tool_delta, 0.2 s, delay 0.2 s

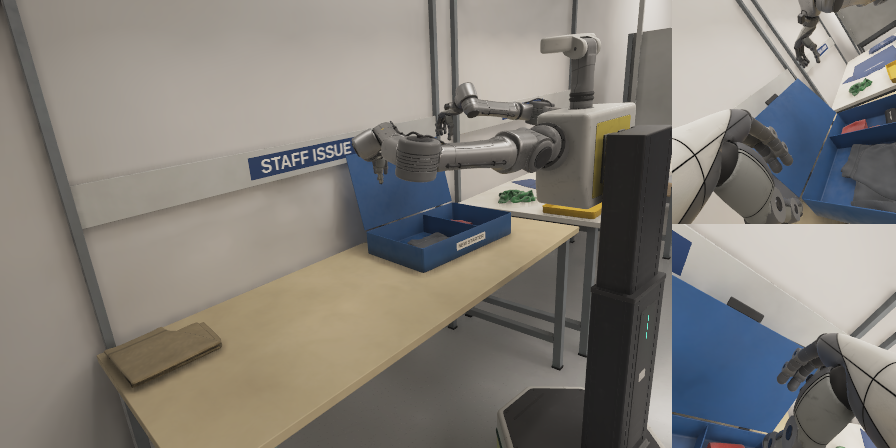R 472 238 2008, -8 97 22, -30 -24 92, 58, tips 13 14 134, 25 87 135, 7 88 136, -11 88 131. L 137 307 1559, 10 91 41, -22 42 -88, 39, tips 14 -23 134, 25 -78 135, 7 -79 135, -12 -79 131. Base. Camera 1549, -3 29 96, 99 11 0

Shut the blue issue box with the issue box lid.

R554554515479505487495t500502500i499498500m500498500r500499500 L500500500500500500501t499500500 B500500500
